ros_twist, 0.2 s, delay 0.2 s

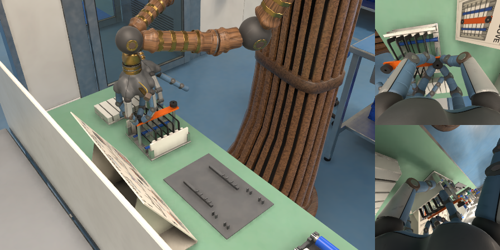R 449 -133 65, -8 65 -75, -10 75 66, 20, tips 0 -20 179, 146 0 157, 0 20 179, -146 0 157. L 576 -15 132, 0 1 -100, 71 71 0, 23, tips 0 22 178, 21 1 178, 0 -21 177, -21 1 178. Base. Camera 945 1001 928, -38 -69 -62, -87 49 0

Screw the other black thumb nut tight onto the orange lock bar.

right_twist: {linear: {x: 0.000, y: 0.000, z: 0.000}, angular: {x: 0.00, y: 0.00, z: 0.00}}
right_gripper: {position: 0.005}
right_thumb: {thumb_x: 0.000, thumb_y: 0.000, thumb_z: 0.000}
right_index: {index_x: 0.000, index_y: 0.000, index_z: 0.000}
right_middle: {middle_x: 0.000, middle_y: 0.000, middle_z: 0.000}
right_ring: {ring_x: 0.000, ring_y: 0.000, ring_z: 0.000}
left_twist: {linear: {x: 0.000, y: 0.000, z: 0.000}, angular: {x: 0.00, y: 0.01, z: -0.13}}
left_gripper: {position: 0.027}
left_thumb: {thumb_x: 0.000, thumb_y: 0.012, thumb_z: 0.002}
left_index: {index_x: 0.006, index_y: 0.000, index_z: 0.000}
left_middle: {middle_x: -0.001, middle_y: -0.014, middle_z: 0.001}
left_ring: {ring_x: -0.015, ring_y: 0.000, ring_z: 0.002}
cmd_vel: {linear: {x: 0.000, y: 0.000}, angular: {z: 0.00}}
